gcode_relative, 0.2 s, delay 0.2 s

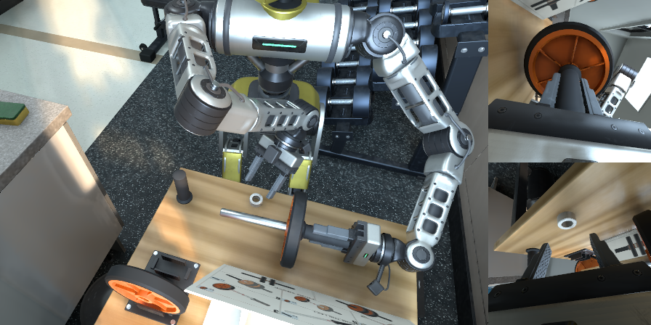R 281 -13 65, 50 -41 -77, 63 78 0, 66. L 420 123 98, -13 -99 1, -2 1 100, 32. Base. Camera 773 -6 763, -63 -6 -78, -11 99 1

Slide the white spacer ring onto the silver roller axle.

T1 G91 G1 X3.2 Y-2.9 Z-13.3
T2 G91 G1 X0.0 Y0.0 Z0.0 A0.0 B0.0 C0.0 S22.1
